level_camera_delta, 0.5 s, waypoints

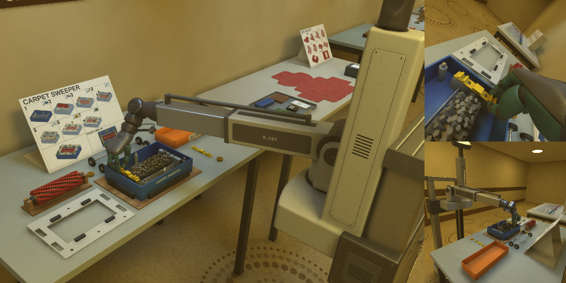R -279 842 1306, 0 100 0, -62 0 -78, 12, tips 15 35 122, 23 62 123, 6 62 122, -8 28 66, -17 30 58. Base. Camera 912, 4 48 88, 100 -8 0

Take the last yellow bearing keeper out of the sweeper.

R500471500500500500488t501511496i499495499m500496498r499500496l500501500 B500500500
